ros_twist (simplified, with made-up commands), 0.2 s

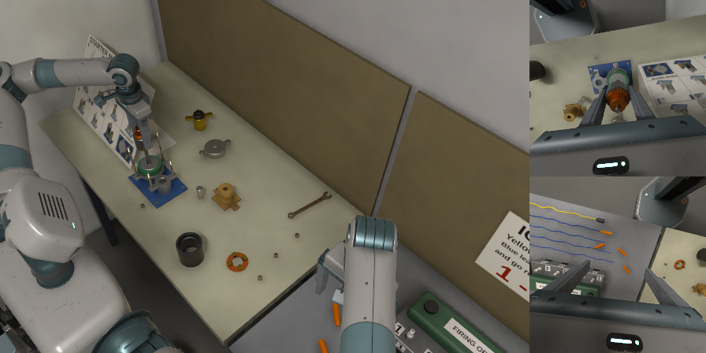R 424 -428 317, 0 0 -100, 0 100 0, 128. L 486 383 188, 1 0 -100, 8 100 0, 51. Base. Camera 11 -585 1202, 47 45 -76, 69 -72 1

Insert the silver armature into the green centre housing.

right_twist: {linear: {x: 0.000, y: 0.000, z: 0.000}, angular: {x: 0.00, y: 0.00, z: 0.00}}
right_gripper: {position: 0.128}
left_twist: {linear: {x: 0.003, y: -0.002, z: -0.053}, angular: {x: 0.00, y: 0.00, z: 0.00}}
left_gripper: {position: 0.041}
cmd_vel: {linear: {x: 0.000, y: 0.000}, angular: {z: 0.00}}
